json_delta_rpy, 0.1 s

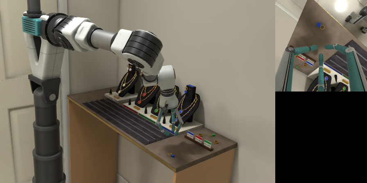R 392 -450 85, 24 -2 -97, -1 100 -2, 26, tips 0 -19 199, 17 9 199, -17 9 200. Base. Camera -651 -1277 722, 66 68 -32, 72 -69 4

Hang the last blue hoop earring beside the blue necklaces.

{"arm": {"position": {"x": -11.1, "y": -12.8, "z": -11.1}, "rotation": {"roll": 0.5, "pitch": 2.9, "yaw": -0.7}, "grip": 0.14}}
